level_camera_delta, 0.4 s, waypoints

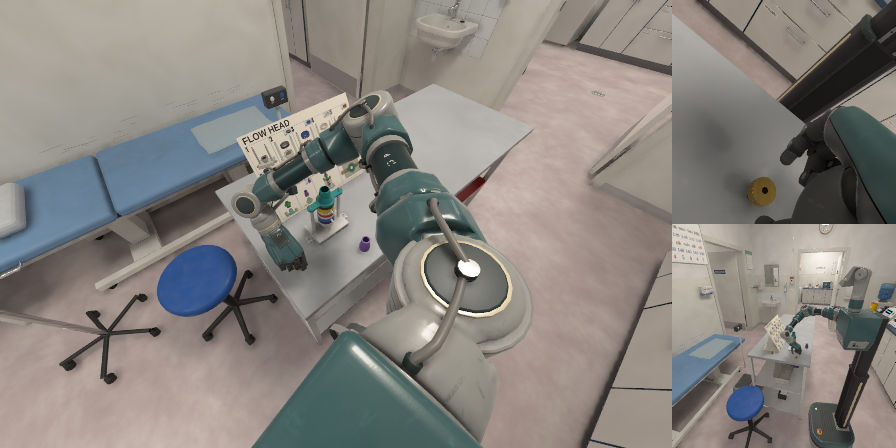R -119 603 284, 0 100 0, 69 0 -73, 32, tips 15 14 124, 15 78 125, 6 44 74, -10 41 66, -22 39 59. Base. Head -49 55. Camera 1508, 0 82 57, 100 0 0

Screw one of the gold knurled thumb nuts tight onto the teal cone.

R501524501500500500492t500507500i501492500m500500499r500500499l500500500 B500500500
